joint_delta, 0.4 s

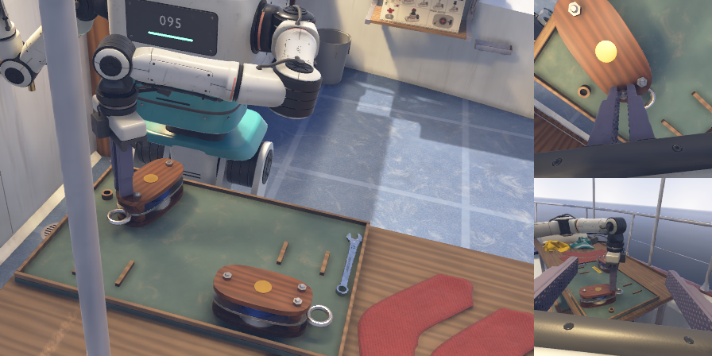R joints -4 40 80 138 -45 89 -5, 252 -279 332, 60 80 -7, 79 -60 -7, 128. L joints 93 16 -83 91 -87 98 -146, 448 28 86, 0 0 -100, 66 75 0, 12. Torso joints 296. Base. Camera 1278 471 770, -80 -17 -58, -26 96 8

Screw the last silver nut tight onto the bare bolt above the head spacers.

L500500500500500500500515
